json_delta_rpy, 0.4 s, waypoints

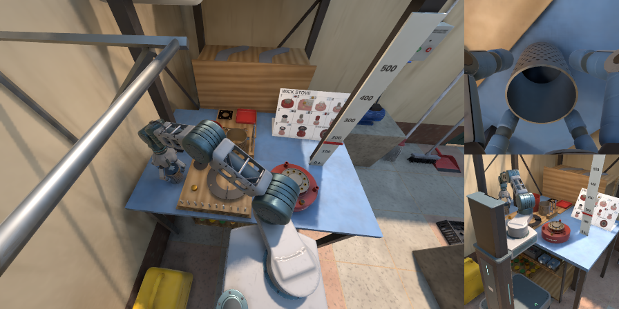R 412 534 91, 0 0 -100, 2 100 0, 90, tips 0 -54 157, 54 0 157, 0 55 157, -55 0 158. Base. Head 7 53. Camera 14 172 794, 60 7 -79, 12 -99 0

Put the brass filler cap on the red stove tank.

{"arm": {"position": {"x": 0.2, "y": -0.8, "z": 3.8}, "grip": 0.58, "thumb": {"thumb_x": 0.0, "thumb_y": -1.9, "thumb_z": 0.0}, "index": {"index_x": 2.6, "index_y": 0.0, "index_z": 0.0}, "middle": {"middle_x": 0.0, "middle_y": 1.0, "middle_z": 0.0}, "ring": {"ring_x": -1.0, "ring_y": 0.0, "ring_z": 0.0}}}
